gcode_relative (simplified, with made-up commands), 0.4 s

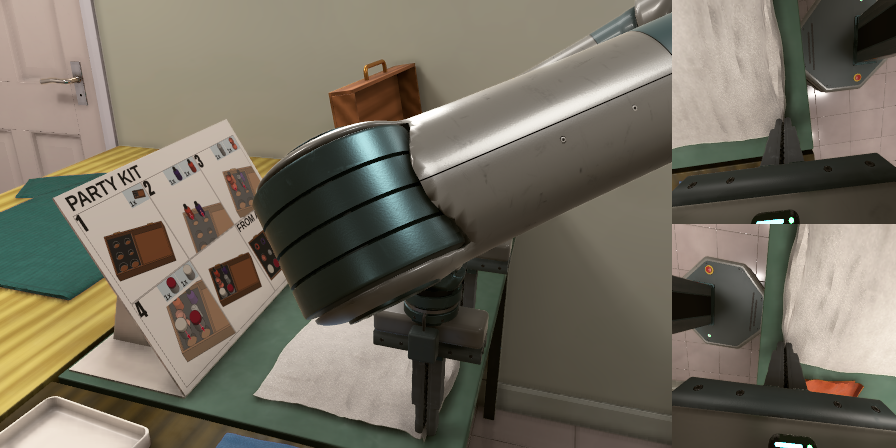R 391 9 13, 0 0 -100, 100 3 0, 3. L 387 242 13, 0 0 -100, -100 -3 0, 3. Base. Camera 241 854 558, 37 -84 -39, -92 -39 -3

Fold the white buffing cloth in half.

T1 G91 G1 X1.1 Y0.2 Z0.0 A0.0 B0.0 C0.0 S2.2
T2 G91 G1 X0.5 Y0.0 Z0.0 A0.0 B0.0 C0.0 S2.8
